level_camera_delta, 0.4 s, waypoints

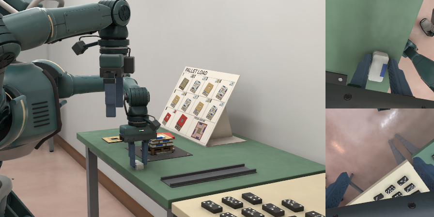R -109 184 1024, 0 100 0, 5 0 100, 110. L -78 432 1412, 0 100 -1, -88 0 -47, 31. Base. Camera 456, 0 18 98, 100 0 0

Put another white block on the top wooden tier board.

L500496500500500500485 B500500500
